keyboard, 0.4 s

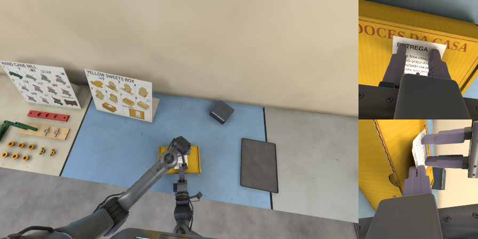R 13 841 30, -2 34 94, -1 -94 34, 0. L 9 846 122, 0 100 0, 100 0 2, 36. Base. Camera 944, 0 93 36, 100 0 0

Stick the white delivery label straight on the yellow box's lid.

R> r3 w1 z14 L> f3
